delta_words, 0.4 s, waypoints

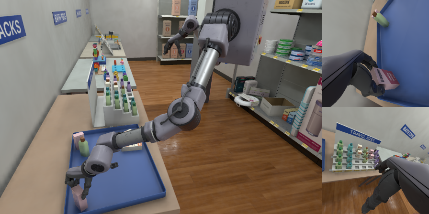R 88 274 1376, 0 100 0, -88 0 48, 96, tips 15 -12 123, 26 105 124, 5 106 125, -16 106 122, -40 102 103. L -304 654 562, -23 94 -25, 73 0 -68, 51, tips 15 -11 125, 23 -77 126, 5 -76 126, -11 -40 66, -27 -38 59. Base. Camera 742, 1 44 90, 100 -3 0

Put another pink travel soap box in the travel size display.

R right 0 L up 2 tipaway 0 close 16t500494500i500504500m500504499r500500499l500500499 B500500500
